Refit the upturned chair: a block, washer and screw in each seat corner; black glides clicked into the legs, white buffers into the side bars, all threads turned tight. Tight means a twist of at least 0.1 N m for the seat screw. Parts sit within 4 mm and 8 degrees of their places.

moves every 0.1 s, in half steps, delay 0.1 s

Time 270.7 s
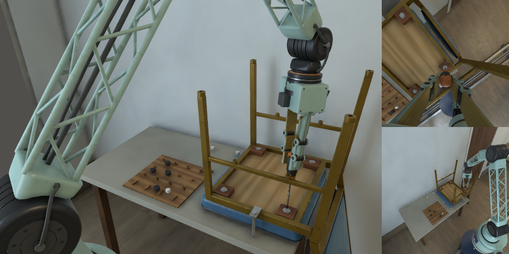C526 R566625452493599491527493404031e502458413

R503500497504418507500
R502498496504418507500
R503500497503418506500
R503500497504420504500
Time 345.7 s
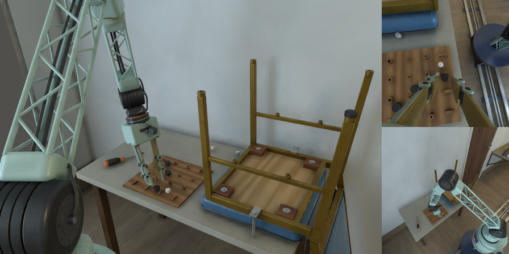C526 R450678512516597482425500434038e432486484

R503528500
R500534500
R499530499
R500522500
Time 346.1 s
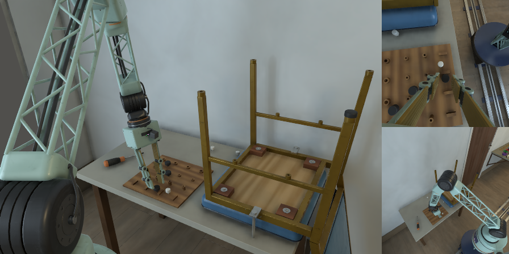C526 R450683512516597481425500434038e433490487

R501514501
R500506500
hold
R500500500
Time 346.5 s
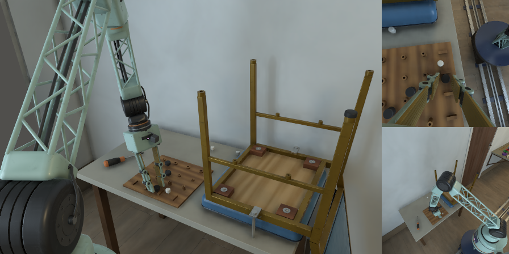C526 R450686512516597482425500434038e433492489

hold
R500500500500500500461
hold
hold
hold
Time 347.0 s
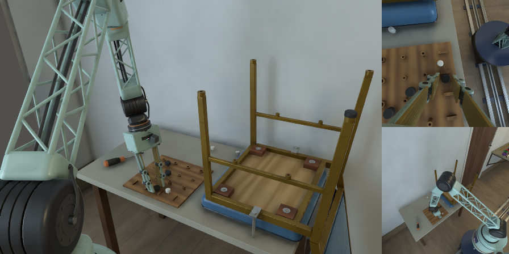C526 R450686512516597482425500434035e433492489

hold
hold
hold
hold
R500482500
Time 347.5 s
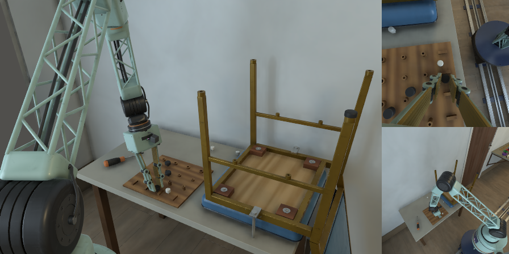C526 R450686512516597482425500434025e433492489

R503460500
R510432496503500500500
R519410494506500500500
R530392488510498502500
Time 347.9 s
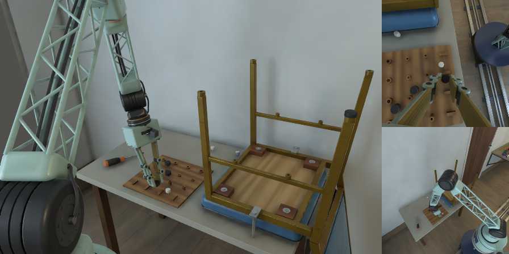C526 R451678512516597483425501434025e434485484

R540386487511498500500
R545386483513502499500
R543384482510504499500
R543384479508510500500
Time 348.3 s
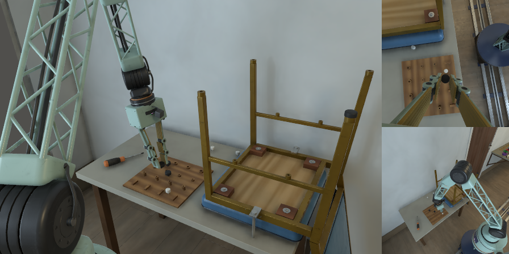C526 R459654509515599493425507434025e438465462

R541386476506516500500
R539386475503522503500
R538384470501526504500
R537384469501530504500
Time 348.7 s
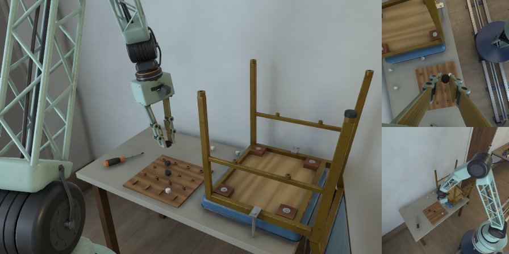C526 R468628504514599499419510443025e441448438

R535386467498532504500
R535388465496536504500
R534386463494538505500
R537386460494540505500
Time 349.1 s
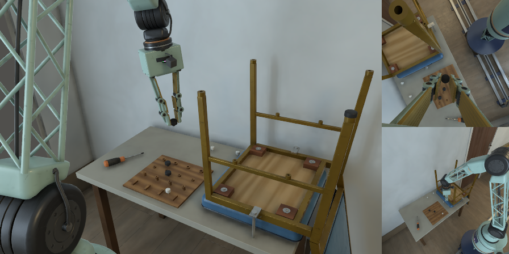C526 R476603497509600498407508464025e441438417

R540390461491540505500
R544394456487538504500
R551400453484534504500
R563416447479528503500
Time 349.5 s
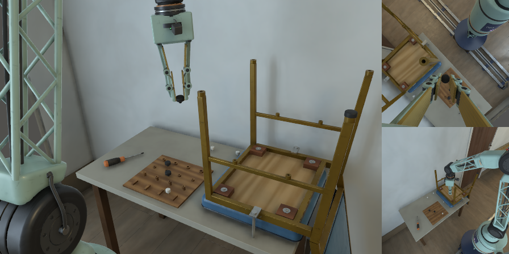C526 R484578488503600493400503492025e441433401

R569440448476520503500
R560472459477510502500
R542496472482500501500
R522506488
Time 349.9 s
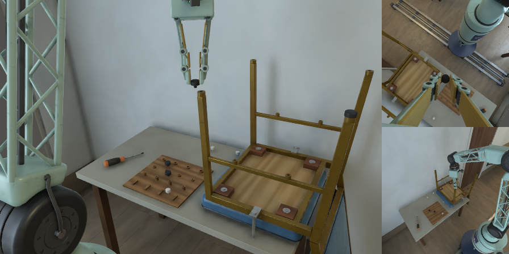C526 R498564477497598481400499508025e446433400

hold
R500502500
R500502500499500499500
hold
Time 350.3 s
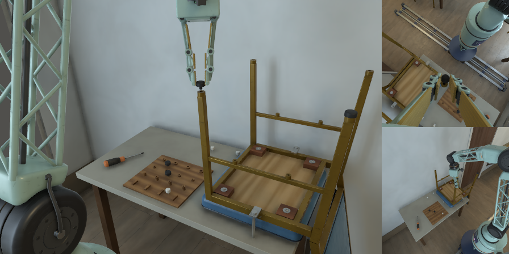C526 R500565475498597476400500506025e447434402

R500500503
R501502510
R502504520
R502508523
